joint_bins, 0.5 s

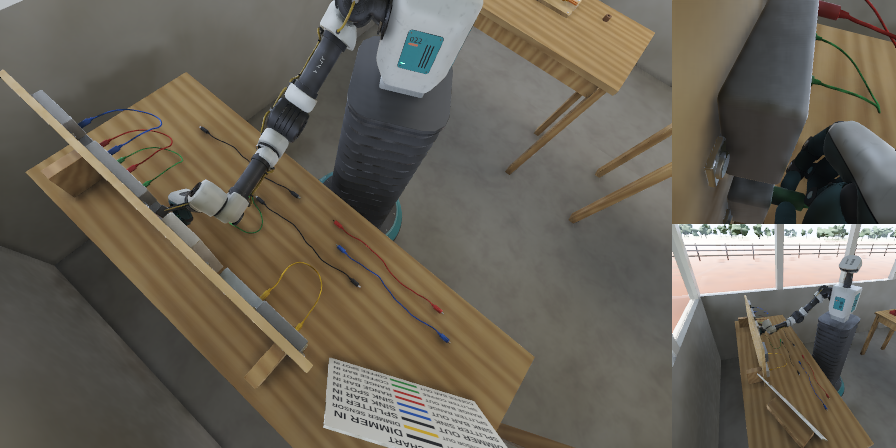R joints 39 22 44 -22 -81 127, 516 -567 79, 36 -19 -91, -63 -78 -8, 1, tips 15 35 105, 18 57 107, 7 45 63, -10 43 56, -22 41 51. Torso joints 427. Base. Camera 812 -128 1009, -39 2 -92, -20 97 11

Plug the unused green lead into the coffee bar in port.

97 134 179 142 122 107 1 127 128 127 128 128 128 128 128 128 128 128 128 128 128 128 128 128 128 128
